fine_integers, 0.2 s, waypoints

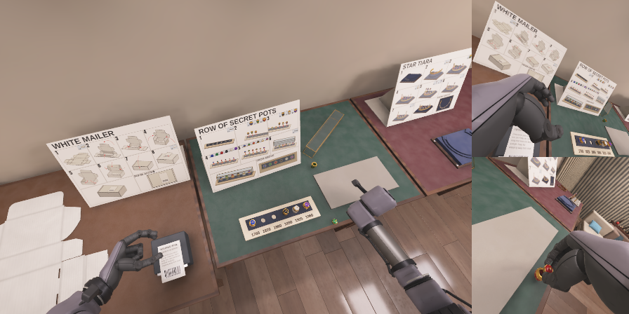R 325 -594 53, 0 0 -100, 13 -99 0, 12, tips 15 34 124, 22 62 125, 5 61 125, -12 42 56, -28 40 51. L 370 171 236, 8 -90 -43, -96 -19 22, 48, tips 15 -15 124, 23 -79 125, 5 -78 126, -11 -41 66, -27 -38 59. Base. Head -17 60. Camera 224 -20 877, 47 -15 -87, -30 -96 0
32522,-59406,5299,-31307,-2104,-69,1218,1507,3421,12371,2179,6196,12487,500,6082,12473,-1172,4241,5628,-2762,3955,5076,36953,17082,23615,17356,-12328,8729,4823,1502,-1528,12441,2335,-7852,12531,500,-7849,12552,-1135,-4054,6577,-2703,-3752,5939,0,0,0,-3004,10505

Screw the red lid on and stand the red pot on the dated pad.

32465,-59506,5249,-31347,-2216,-88,0,1585,4422,12057,2180,5695,12350,500,5634,12237,-1162,4244,5620,-2739,3962,5069,36970,17087,23634,17357,-12328,8727,4801,1509,-1506,12441,2341,-7859,12529,500,-7865,12547,-1156,-4077,6517,-2697,-3759,5813,23,-50,-1,-3000,10505
